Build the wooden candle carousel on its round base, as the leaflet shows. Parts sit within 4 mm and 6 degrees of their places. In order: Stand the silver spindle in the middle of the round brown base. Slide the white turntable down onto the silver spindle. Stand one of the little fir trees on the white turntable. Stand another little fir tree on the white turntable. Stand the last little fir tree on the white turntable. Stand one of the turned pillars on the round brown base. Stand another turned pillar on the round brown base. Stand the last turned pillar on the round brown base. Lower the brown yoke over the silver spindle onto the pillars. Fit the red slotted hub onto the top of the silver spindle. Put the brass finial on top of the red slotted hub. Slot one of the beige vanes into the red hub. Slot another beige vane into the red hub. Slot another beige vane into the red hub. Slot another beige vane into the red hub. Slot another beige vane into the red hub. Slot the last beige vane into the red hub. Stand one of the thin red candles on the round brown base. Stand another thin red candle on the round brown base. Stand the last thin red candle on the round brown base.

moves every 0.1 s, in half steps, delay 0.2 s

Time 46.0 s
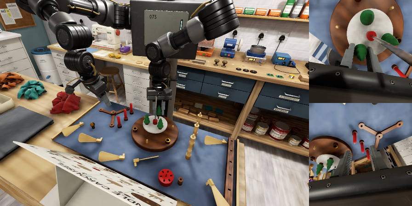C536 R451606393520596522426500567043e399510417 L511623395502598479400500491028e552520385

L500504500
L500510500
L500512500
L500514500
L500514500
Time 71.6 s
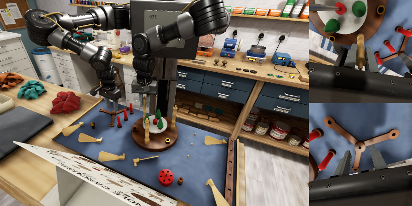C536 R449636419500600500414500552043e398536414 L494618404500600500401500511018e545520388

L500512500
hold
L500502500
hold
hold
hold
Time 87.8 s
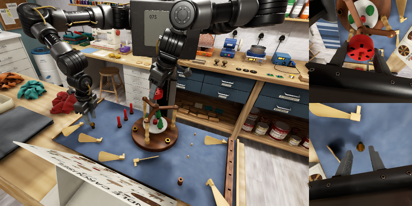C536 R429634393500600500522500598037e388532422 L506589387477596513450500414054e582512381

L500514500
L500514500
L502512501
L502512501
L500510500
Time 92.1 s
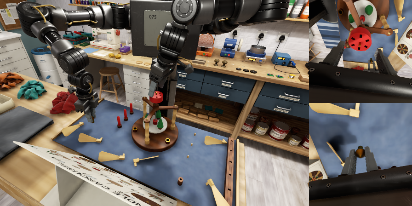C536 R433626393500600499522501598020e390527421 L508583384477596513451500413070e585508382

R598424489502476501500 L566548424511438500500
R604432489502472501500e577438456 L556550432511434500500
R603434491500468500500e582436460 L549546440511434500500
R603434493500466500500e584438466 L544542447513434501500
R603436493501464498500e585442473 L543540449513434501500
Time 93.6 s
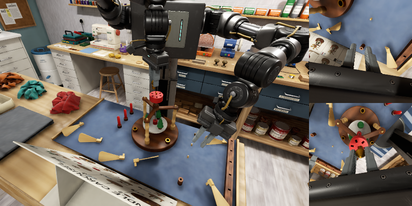C536 R506578387500600500451499587020e450492404 L547614339461592497588537472022e617539383

R498504499499500497500 L550558436518444510500
R497502501 L551568439516454509500
R499502502500500500500 L542568452511470505500
L525558471
L510540487
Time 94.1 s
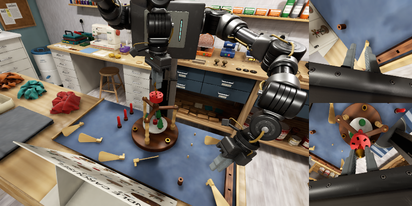C536 R507580386501600500450500587020e450493404 L560629324456590493588544519022e613550383

L502520496
hold
hold
R500502500
hold
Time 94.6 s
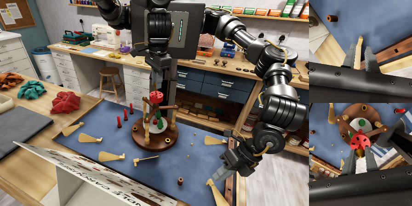C536 R507580386500600500450500587020e450493404 L561634322457590492588544520022e611553383

R500506500
R500510500
R500512500
R500514500
R500514500
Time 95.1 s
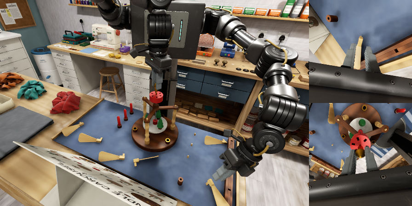C536 R507581386500600500450500587020e451494403 L561634322457590492588544520022e611553383

R500512500
R500512500
R499512502
R499512502
R499512502
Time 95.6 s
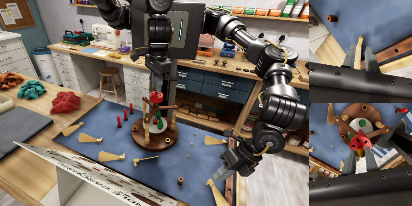C536 R507584386500600500450500587020e451496402 L561634322457590492588544520022e611553383

R500508500
R500502500
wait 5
L498504499
L492516499497500501500
L486530498
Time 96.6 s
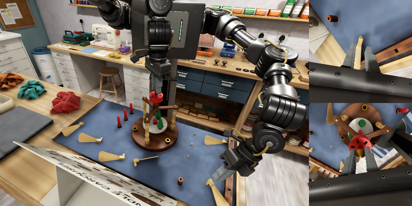C536 R507585386500600500450500587020e451497402 L561634322457590492588544520022e611553383

L481536499497500501500
L482534497497500501500
L491520496497500501500
L496510498
hold
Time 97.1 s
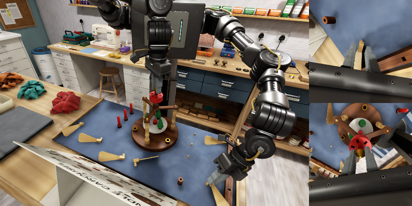C536 R507585386500600500450500587020e451497402 L557641321456589491587545519022e607558383

L500502500500500500478
hold
hold
hold
hold
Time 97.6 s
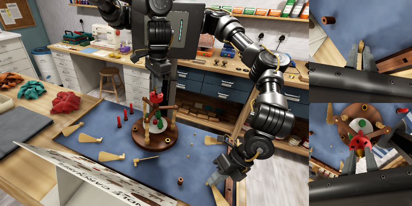C536 R507585386500600500450500587020e451497402 L557641321456589490587545518010e607558383

hold
R500502500500500500516
hold
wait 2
R500490500 L500494500
R499470502 L500480500
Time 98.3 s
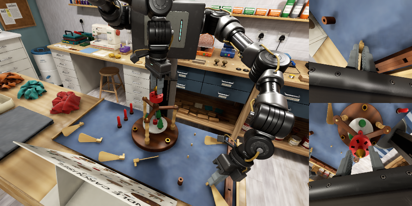C536 R507585386500600500450500587036e451497402 L557641321456589490587545518010e607558383

R495448502e496448526 L497466503498502499500
R488430504e492428540 L492458510496504498500
R459432505e465432542 L480448522496510494500
R418450509e423454539 L461438542495516491500
R382482512e394478536 L444432557493524486500
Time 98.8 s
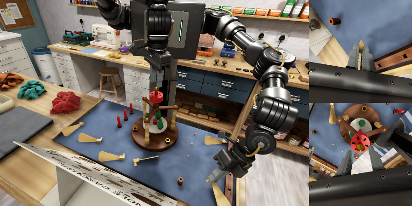C536 R505573386500600500450500587036e447485408 L556633322456589490588545516010e612553383

R365510511e384498534 L431432567492532484500
R364528510e387510533 L428430570491536481500
R369532513 L431432573491538481500
R377534514 L432432574491542479500
R384538512 L432432574492544477500e428410485
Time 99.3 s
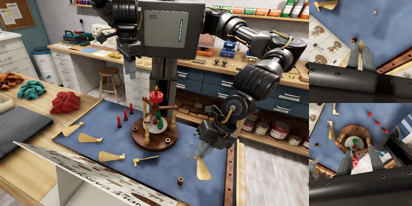C536 R474572389501600500450500587036e418486417 L541615338467594492594532490010e610540381

R406538508 L431432573494544478500e419386492
R432536506 L430430575496544479500e412376502
R464526502 L432430576498544480500e404384512
R488512502 L435430573500544480500e402392522
L435432573501540483500e400400532
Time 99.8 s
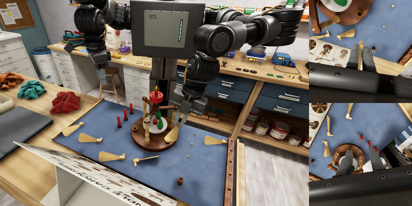C536 R450581391501600500450500587036e401493423 L523597357483598496587513452010e589515380

L432430574500538485500e399402545
R502502501 L433438572502534486500e407410552
L436446566501528487500
L451470551501518492500
L472504530502510496500
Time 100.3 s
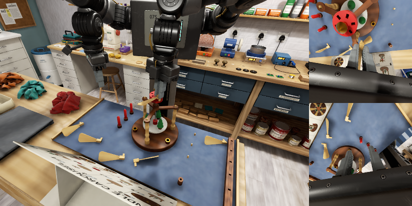C536 R450581391500600500450500587036e401493423 L506579376497600499567501426010e564493390

L492520510
L500516500500502500500
hold
hold
hold
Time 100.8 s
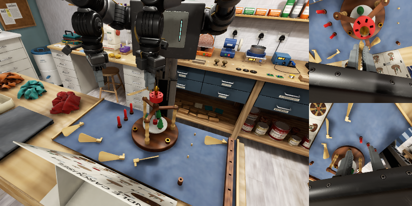C536 R450581391500600500450500587036e401493423 L500579381500600500561500421010e559493392

hold
hold
L503504499
L503502499
L502502501
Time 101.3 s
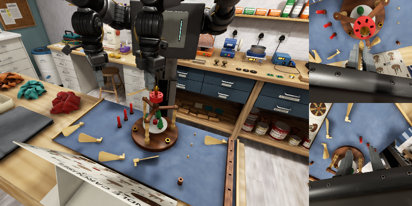C536 R450581391500600500450500587036e401493423 L500579381500600499561500421010e559493391

hold
hold
hold
L502504501
L506508502
L507510505
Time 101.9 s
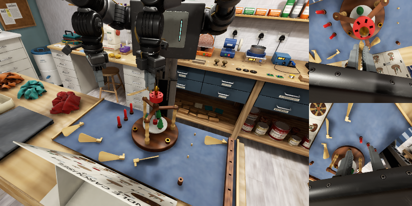C536 R450581391500600500450500587036e401493423 L500579381500600499561500421010e559493391

R500502500 L507510505
L505512504
L505514504
L503514503
L502512501
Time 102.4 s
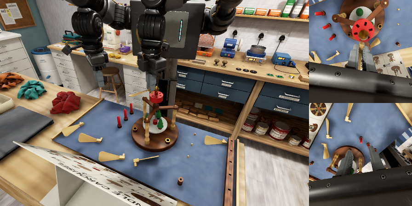C536 R450581391500600500450500587036e401493423 L502581382500600499561500421010e561495390

L502512501
L502512501
L500512500
L500512500
L500512500
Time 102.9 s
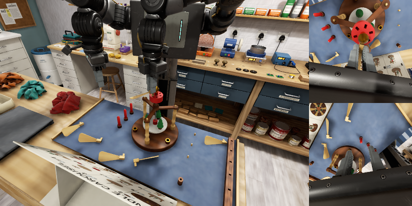C536 R450581391500600500450500587036e401493423 L502584382500600499561500421010e561497389

L500512500
L500512500
L500514500
L500512500
hold
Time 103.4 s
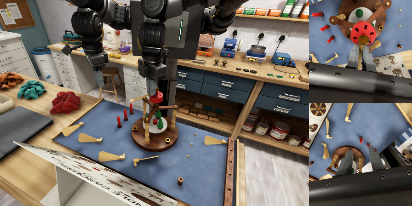C536 R450581391500600500450500587036e401493423 L502586382500600500561500421010e560499389

L502504501
hold
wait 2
L500504500500500500510
L500504500500500500504
L500494500
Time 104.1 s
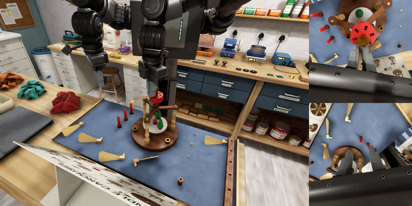C536 R450581391500600500450500587036e401493423 L502587382500600499561500421010e560499388

L500476500
L504462491
L511462474
L520492452500510506500e531486498
L527534429498526516500e556514480
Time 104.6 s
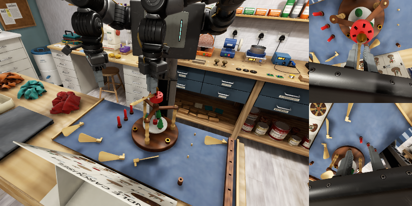C536 R450581391500600500450500587036e401493423 L503581380500600499561499421014e562495390

L534570414494538524500e575542466
L535586411490548528500
L529592415488550530522
L519598423486546529500
L504606439487534521500
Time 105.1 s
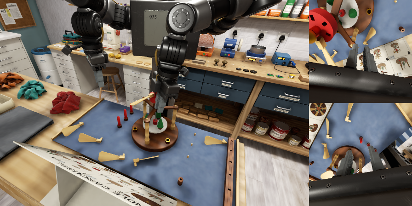C536 R450581391500600500450500587036e401493423 L510597360480598498531504405014e579507382

L493616454491518511500e495576485
L481616468
L474612480
L471594492
L479570498
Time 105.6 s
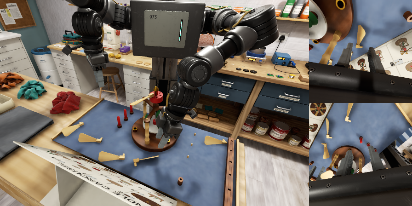C536 R450581391500600500450500587036e401493423 L509625348470595496515501401036e578529378

L487540501
L494518500
L497506501
hold
hold
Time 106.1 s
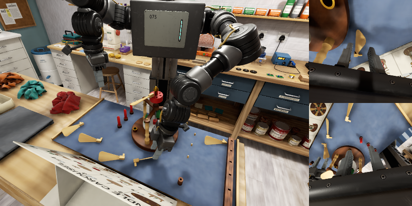C536 R450581391500600500450500587036e401493423 L505635348470595496515500401036e573537379

L500520500
L499538502
L499546502
L499540502
L500526500
hold
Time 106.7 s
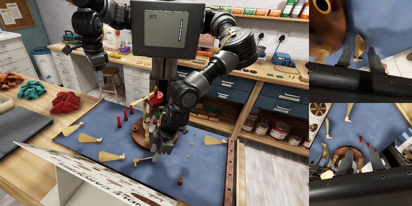C536 R450581391500600500450500587036e401493423 L505641348470595496516500401036e571543379

L500502500
L500502500500500500464
L500502500
hold
hold
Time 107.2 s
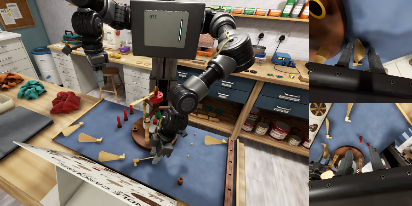C536 R450581391500600500450500587036e401493423 L505643348470595495515500401034e571544379

hold
hold
hold
hold
hold
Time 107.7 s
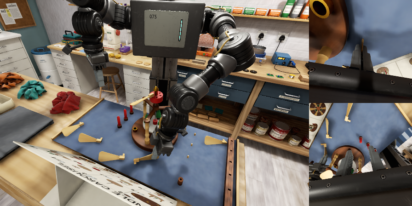C536 R450581391500600500450500587036e401493423 L505642349470595496515501401002e571544379

hold
R521494491495498496500 L503486499499498502500e512474496
R547484485490498492500 L507460503502496505500e529456493
R580472479480496485500 L516426518512490514500
R608462476472494480500 L529406534523482523500
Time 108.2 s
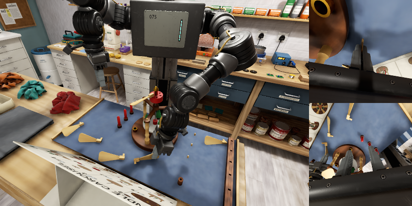C536 R454580390503600497450504586036e402493423 L506639349468595496517502401002e574540378

R624456472462492476500e524480495 L538392544534474532500
R630452468458490472486e528480494 L538388548543472537500
R632450464454490470500e533484488 L536386550551470539500
R628450462454490470500e541490480 L535388547554472538500
R622454462458492472500e549492475 L535388547556474536500
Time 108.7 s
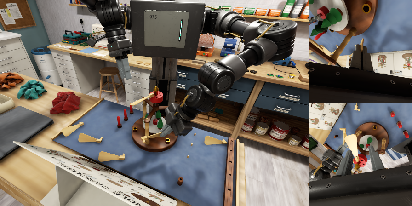C536 R485568382526591466449542575028e410489420 L514612359443581513533537413002e605533380

R612460464464494476500 L536388550559478535500
R586474471474496485500 L538386550562480534500e598516541
R558488476484498491500 L540384549560484532500
R526496485492498494500 L536390548554488527500
L526398546547492522500
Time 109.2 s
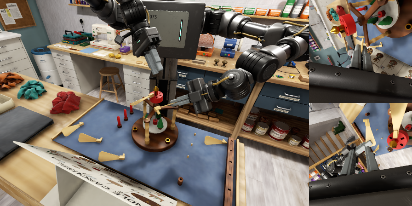C536 R510559374542573446455569557022e423489413 L524582372418548532529582451002e632537390

L512424540533496514500
L498452530520498508500
L496478516510500506500
hold
hold
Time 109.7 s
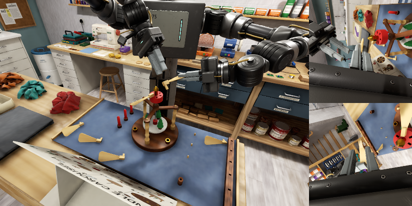C536 R511559373543571445456570556022e423490412 L527565380412529538520595475002e641542396

hold
L499502502
hold
hold
L499502502
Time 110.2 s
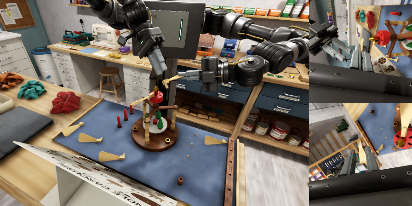C536 R511559373543571445456570556022e423490412 L527565380412528538519595475002e641542396

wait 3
R506514490
R513526479
R516532476500498500500
R515528480
R509516489
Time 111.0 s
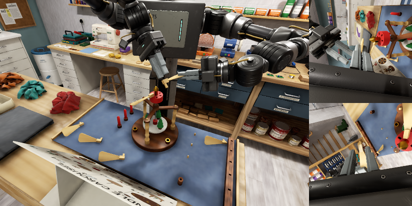C536 R513563370544571445456570556022e424494409 L527565380412528538520595475002e641542396

R503506497498500499500 L499502502
hold
R499502502500500500478
hold
hold
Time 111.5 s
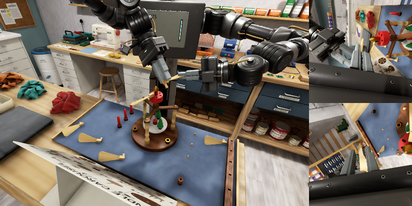C536 R514564369544571445456570555022e425496408 L527565380412528538520595475002e641542396

hold
hold
hold
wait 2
L500504500500500500522
hold
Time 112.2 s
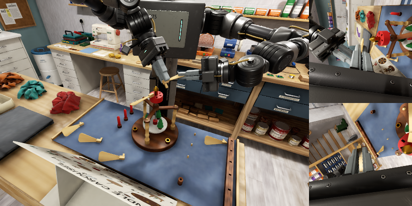C536 R514565369544571445455570555010e425496408 L527565380412528539519595475002e641542396

hold
hold
hold
hold
L508498497
L528492490
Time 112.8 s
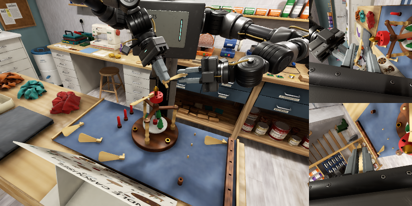C536 R514564369544571445456570556010e425496408 L527565380412528539519595475024e641542396

L552488478
L573490470e533470525
R501506509503500503500 L580518470493502495500
R502512522511500509500 L578564478479506487500
R502518538525500519500 L566598488463512480500
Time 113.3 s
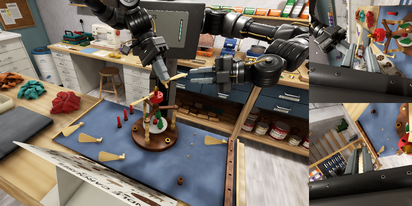C536 R514565369543572446455570556010e426496408 L541564375412530538520594474024e647538401

R501524550538500529500 L554610494451516473500
R501526559546502536500 L544606499447520467500
R502528564550502540500e592458504 L541598500446524464500
R500530563550502540500e592470502 L539592499448530463509
R500534558547500537500 L538590498451532462500
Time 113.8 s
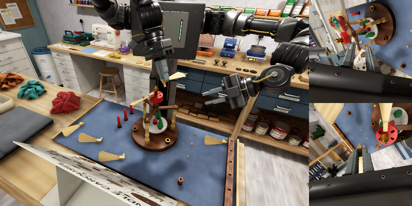C536 R515570382521594473442535574010e442487408 L555589373429563531533569436024e646530400

R499538545538500529500 L536588498453534461500e468466478
R497538523524500516500 L536586498457536463500e464470476
R496532509510500506500 L538586496460538460500
R497518503 L538590498464540457500
R499506502500500500500 L539590499468540458500
